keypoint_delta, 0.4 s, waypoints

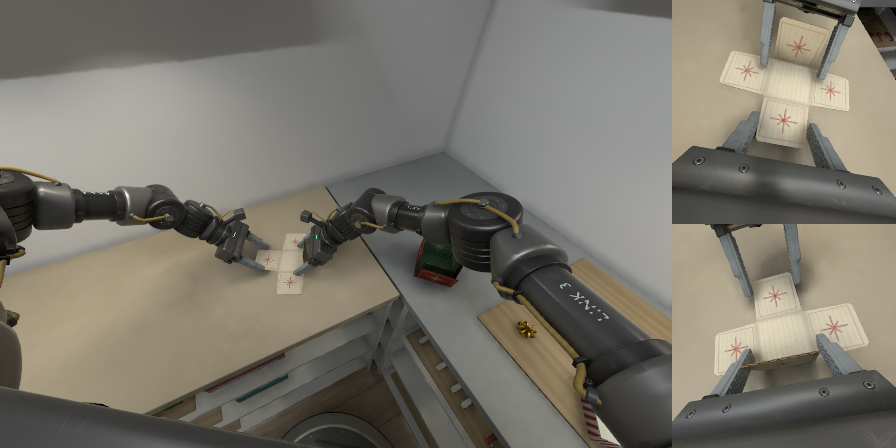R -105 608 440, -68 74 0, 0 0 100, 87. L -214 601 439, 67 75 0, 0 0 -100, 66. Base. Camera 1425, 0 73 69, 100 0 0

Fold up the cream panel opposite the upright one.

R500504500499501496501501505 L522468502501500510502500487 B500500500
